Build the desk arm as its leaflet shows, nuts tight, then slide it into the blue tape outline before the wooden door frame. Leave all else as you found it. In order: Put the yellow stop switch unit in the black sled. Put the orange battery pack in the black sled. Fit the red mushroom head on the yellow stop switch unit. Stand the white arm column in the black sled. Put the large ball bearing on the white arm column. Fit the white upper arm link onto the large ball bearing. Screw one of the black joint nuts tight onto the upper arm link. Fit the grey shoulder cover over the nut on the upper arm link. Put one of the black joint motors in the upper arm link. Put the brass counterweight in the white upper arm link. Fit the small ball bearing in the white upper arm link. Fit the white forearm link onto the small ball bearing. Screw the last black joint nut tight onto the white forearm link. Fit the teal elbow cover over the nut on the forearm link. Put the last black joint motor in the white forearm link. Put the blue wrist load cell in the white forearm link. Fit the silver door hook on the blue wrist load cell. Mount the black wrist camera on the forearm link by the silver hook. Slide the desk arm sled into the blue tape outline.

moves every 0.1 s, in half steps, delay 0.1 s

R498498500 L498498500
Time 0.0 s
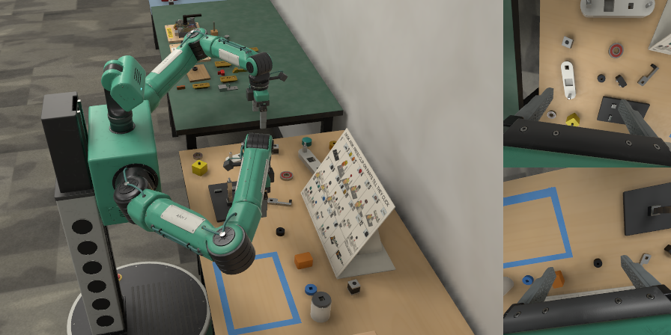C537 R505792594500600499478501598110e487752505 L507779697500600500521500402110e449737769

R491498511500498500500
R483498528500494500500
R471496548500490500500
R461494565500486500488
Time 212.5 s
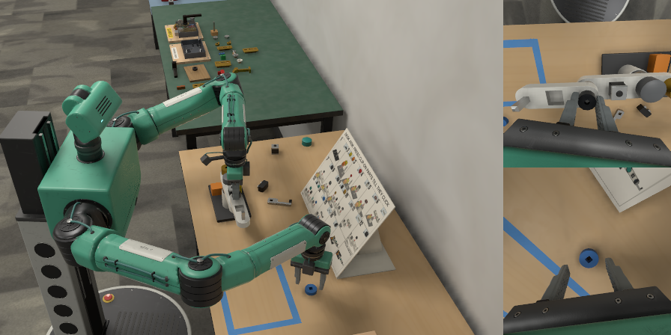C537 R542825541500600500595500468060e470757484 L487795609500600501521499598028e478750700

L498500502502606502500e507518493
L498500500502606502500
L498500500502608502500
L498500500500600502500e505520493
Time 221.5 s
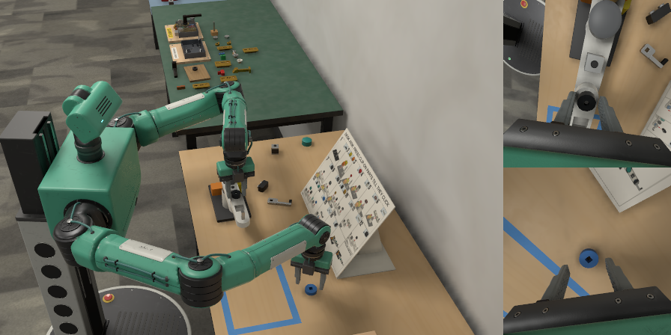C537 R542825541500600500595500468060e470757484 L487796609500600502596500528038e480756699

L498498500500404498500
L498498502500396498500
L498498500500394498500e496482500
L498498500500394498500
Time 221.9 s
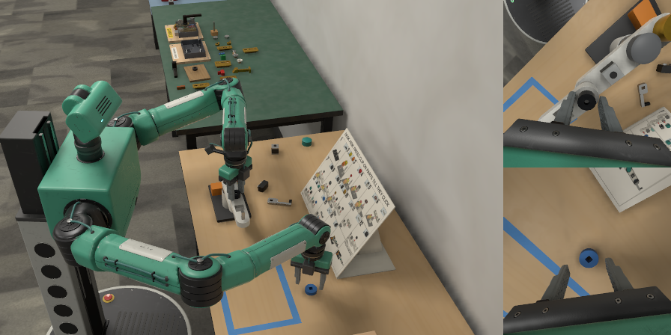C537 R542825541500600500595500468060e470757484 L487796609499600502554499584038e479753700

L498498500500394496500
L498498500502396498500e496480500
L498498500502396498500
L498498500500394498500
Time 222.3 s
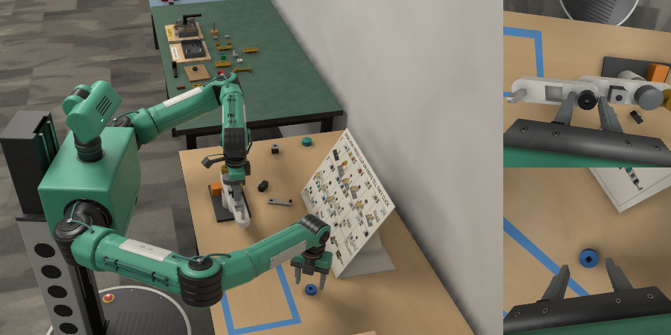C537 R542825541500600500595500468060e470757484 L488795609500600502476498597038e478748700

L498498500500394498500e494480501
L498498502500394498500
L498498500500396496500
L496500500500396498500e494478499
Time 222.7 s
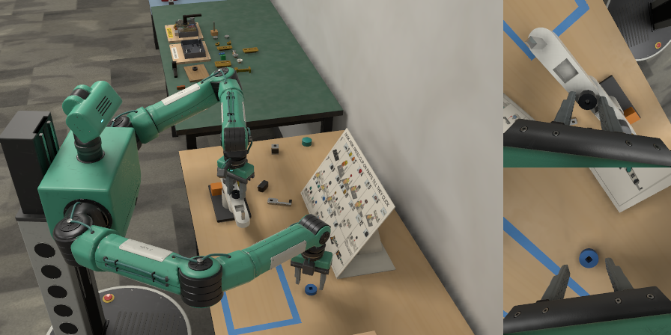C537 R542825541500600500595500468060e470757484 L488795609500600502413499550038e477744700

L498498500500394498500
L498498500500396498500
L498498500500394498500e493478495
L498498500500396498500
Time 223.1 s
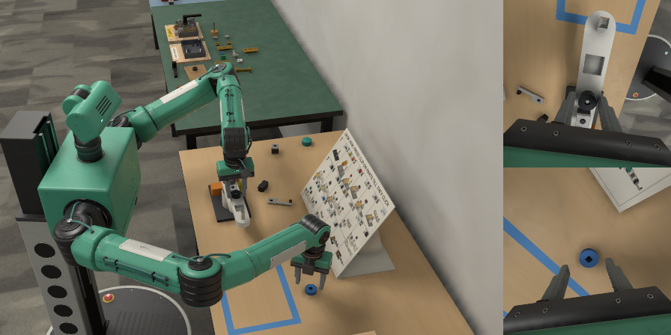C537 R542825541500600500595500468060e470757484 L487796609500600502408501461038e475737700

L498496500500396498500e491474495
L498498500500396498500
L498498500500394498500e491474495
L498498500500394498500
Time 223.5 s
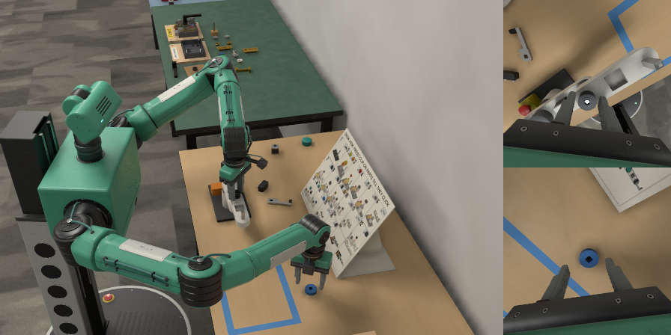C537 R542825541500600500595500468060e470757484 L487796609500600502455502411038e473733700

L498498500500394498500e491474493
L498498500500394498500
L498498500500396498500e489472491
L498498500500396498500
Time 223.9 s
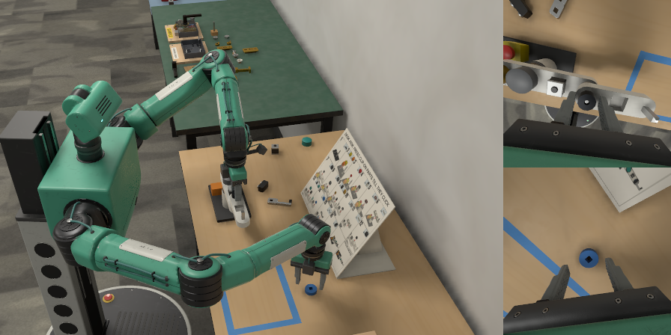C537 R542825541500600500595500468060e470757484 L487796609500600502534502406038e470726698

L498498500500396498500e487470489
L498498500500396498500
L498498500500414498500
L498498500500448498500
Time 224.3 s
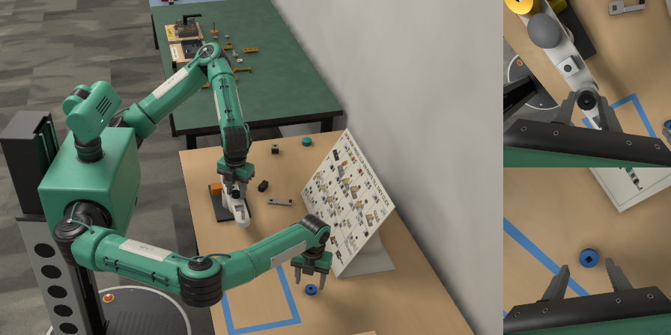C537 R542825541500600500595500468060e470757484 L487796609499600502593501464038e467718696

L498498502500476498500
L498498500500492500500
hold
hold
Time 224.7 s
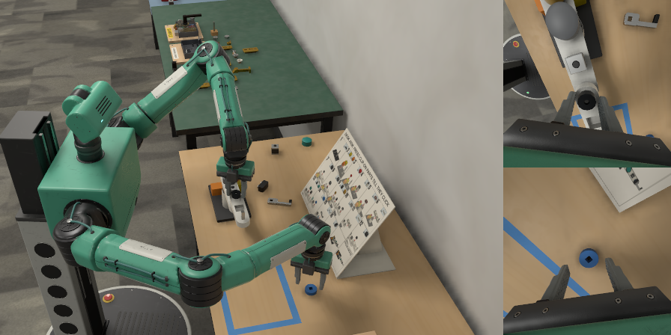C537 R542825541500600500595500468060e470757484 L488795609499600502597501474038e466717696

L498498500500500500462
hold
hold
hold
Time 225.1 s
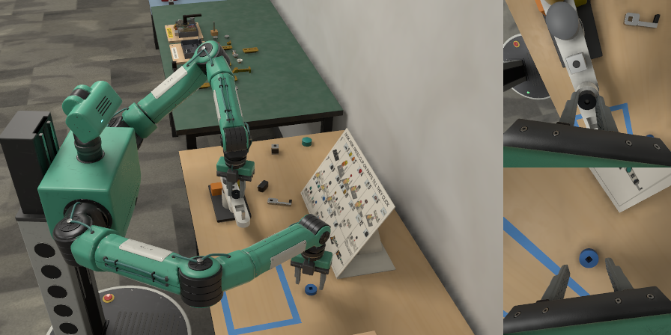C537 R542825541500600500595500468060e470757484 L487795609499600502597501474028e466717696

L498500500500526500500e504506502
L498500500500570500500
L498500500500596502500
L498500502500604502500e517534510
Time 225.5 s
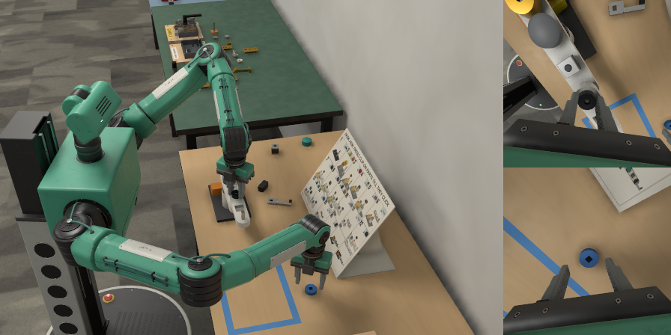C537 R542825541500600500595500468060e470757484 L487795609500600502576502435028e468721697

L498500500500608502500
L498500500500606502500
L498498500500606502500e513532507
L498500500500608502500
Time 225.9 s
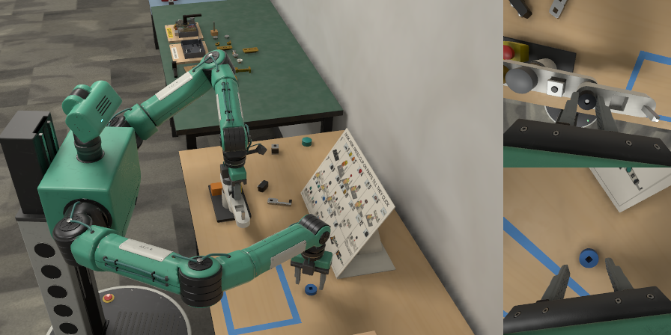C537 R542825541500600500595500468060e470757484 L487795609500600502504502400028e471728699

L498500500500608504500e514532502
L498500500502606504500
L498500500500606502500
L498500500500606502500e510526501
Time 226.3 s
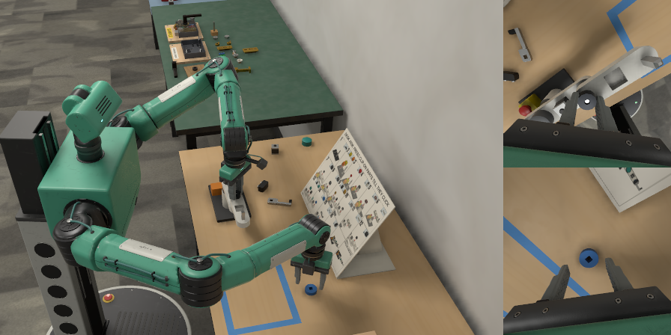C537 R542825541500600500595500468060e470757484 L487796609500600502429501429028e474735700

L498500500500606502500
L498500500500606502500
L498500500500606502500e510524499
L498500500500606502500
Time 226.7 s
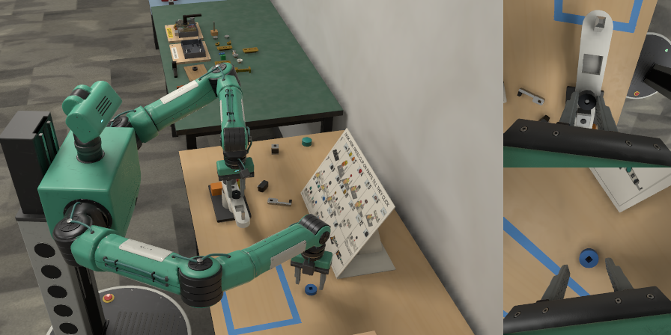C537 R542825541500600500595500468060e470757484 L487796609500600502400500504028e476740700

L498500500500606502500
L498500500500606502500e508524497
L498500500500606502500
L498500500500606502500
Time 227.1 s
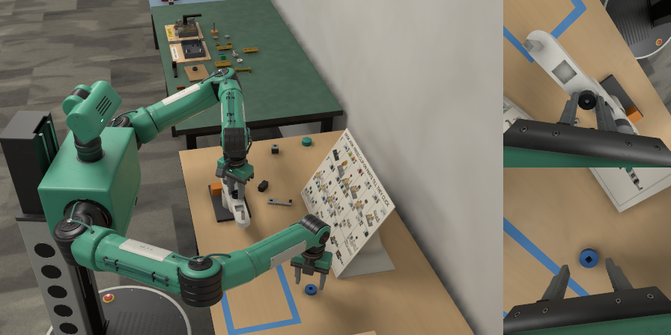C537 R542825541500600500595500468060e470757484 L487796609500600501435499576028e477745701

L498500500502608502500e508522497
L498500500502606502500
L498500502500606502500e506520497
L498500502500606502500
